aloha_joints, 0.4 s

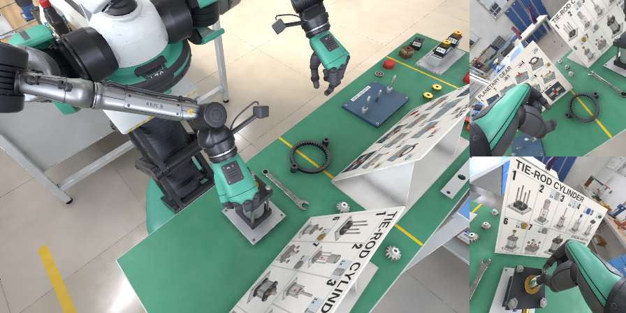R joints 137 17 -132 110 77 -57 118, 518 -29 154, 4 13 -99, 94 -35 -1, 2, tips 15 32 125, 16 55 125, 7 45 63, -10 43 56, -22 42 51. L joints 90 98 -71 134 77 -65 35, 421 320 212, 1 0 -100, -100 9 -1, 11, tips 15 -28 124, 15 -65 125, 6 -43 74, -10 -40 66, -22 -39 59. Torso joints 235. Base. Camera 756 -223 733, -50 34 -80, 65 76 -8
[1.565, 1.706, -1.245, 2.338, 1.350, -1.140, 0.615, 0.11, 0.015, -0.028, 0.124, 0.015, -0.065, 0.125, 0.006, -0.043, 0.074, -0.010, -0.040, 0.066, -0.022, -0.039, 0.059, 2.390, 0.295, -2.297, 1.922, 1.341, -1.000, 2.056, 0.03, 0.015, 0.032, 0.125, 0.016, 0.055, 0.125, 0.007, 0.045, 0.063, -0.010, 0.043, 0.056, -0.022, 0.042, 0.051, 0.235, 0.000, 0.000, 0.000]

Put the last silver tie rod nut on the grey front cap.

[1.565, 1.702, -1.244, 2.338, 1.348, -1.142, 0.618, 0.11, 0.015, -0.028, 0.124, 0.015, -0.065, 0.125, 0.006, -0.043, 0.073, -0.010, -0.040, 0.066, -0.021, -0.039, 0.059, 2.347, 0.357, -2.253, 1.937, 1.293, -1.001, 1.972, 0.00, 0.016, 0.038, 0.124, 0.017, 0.052, 0.124, 0.007, 0.045, 0.063, -0.011, 0.042, 0.056, -0.021, 0.041, 0.052, 0.235, 0.000, 0.000, 0.000]
